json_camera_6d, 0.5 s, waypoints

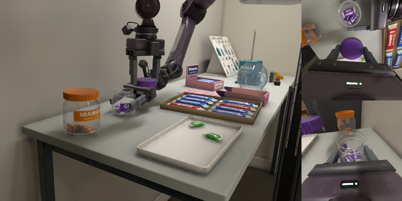R -93 7 870, -57 42 -71, -81 -17 56, 75. L -18 -63 794, -3 97 24, 77 -13 63, 72. Base. Camera 265, 3 -97 -24
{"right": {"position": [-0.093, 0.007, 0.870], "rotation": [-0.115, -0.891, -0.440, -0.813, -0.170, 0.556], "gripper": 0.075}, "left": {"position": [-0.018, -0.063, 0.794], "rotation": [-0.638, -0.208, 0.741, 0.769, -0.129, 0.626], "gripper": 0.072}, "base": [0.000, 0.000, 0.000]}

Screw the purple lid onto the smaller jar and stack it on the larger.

{"right": {"position": [-0.093, 0.008, 0.871], "rotation": [-0.118, -0.887, -0.446, -0.816, -0.169, 0.552], "gripper": 0.069}, "left": {"position": [-0.081, -0.078, 0.848], "rotation": [-0.859, -0.158, 0.486, 0.510, -0.191, 0.839], "gripper": 0.066}, "base": [0.000, 0.000, 0.000]}
